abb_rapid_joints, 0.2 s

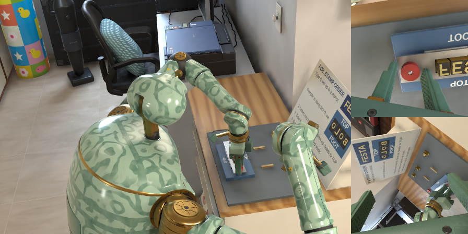R joints 91 49 -31 127 -129 110 -81, 504 -161 322, 53 53 -66, -68 -21 -71, 110. L joints 124 37 -116 118 -108 82 -162, 470 147 54, 0 -1 -100, 58 81 -1, 36. Torso joints 175. Camera -98 -987 1096, 25 80 -54, 93 -36 -10
T_ROB_R: MoveAbsJ [90.6,49.3,-30.8,127.1,-128.7,110.1,-80.5], vmax, fine, tool0;
T_ROB_R: g_MoveTo 110.0;
T_ROB_L: MoveAbsJ [124.2,36.6,-116.1,118.0,-108.0,82.2,-162.0], vmax, fine, tool0;
T_ROB_L: g_MoveTo 35.8;
Set_torso [174.8];

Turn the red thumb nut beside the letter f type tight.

T_ROB_R: MoveAbsJ [90.7,49.3,-30.9,127.1,-128.7,110.1,-80.5], vmax, fine, tool0;
T_ROB_L: MoveAbsJ [124.0,36.7,-115.9,118.1,-108.1,82.1,-161.6], vmax, fine, tool0;
T_ROB_L: g_MoveTo 38.5;
